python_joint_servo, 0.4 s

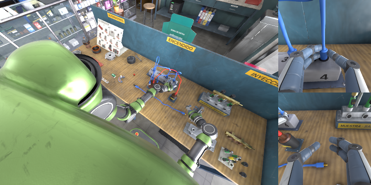R joints 6 -12 113 57 -71 49, 550 -150 110, 80 14 -58, 17 -98 0, 23, tips 0 -20 146, 12 20 147, -12 19 147. L joints -6 9 72 84 -36 2, 721 98 84, 99 -4 -17, -5 -100 -8, 11, tips 0 13 144, 12 -14 146, -12 -17 147. Torso joints 690. Base. Camera 82 39 828, 38 29 -88, 61 -79 0
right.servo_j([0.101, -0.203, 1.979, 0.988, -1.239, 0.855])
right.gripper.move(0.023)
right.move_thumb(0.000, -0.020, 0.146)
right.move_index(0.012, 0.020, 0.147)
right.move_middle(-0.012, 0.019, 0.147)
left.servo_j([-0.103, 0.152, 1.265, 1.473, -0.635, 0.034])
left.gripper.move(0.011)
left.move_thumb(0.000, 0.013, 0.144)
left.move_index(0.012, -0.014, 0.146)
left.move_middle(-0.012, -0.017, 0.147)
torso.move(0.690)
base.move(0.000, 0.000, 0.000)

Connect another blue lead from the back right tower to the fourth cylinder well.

right.servo_j([0.100, -0.199, 1.976, 0.987, -1.240, 0.858])
right.move_thumb(0.000, -0.021, 0.146)
right.move_index(0.012, 0.019, 0.147)
right.move_middle(-0.012, 0.019, 0.146)
left.servo_j([-0.103, 0.165, 1.199, 1.527, -0.632, -0.033])
left.gripper.move(0.000)
left.move_thumb(0.000, -0.006, 0.135)
left.move_index(0.012, 0.003, 0.139)
left.move_middle(-0.012, 0.000, 0.140)
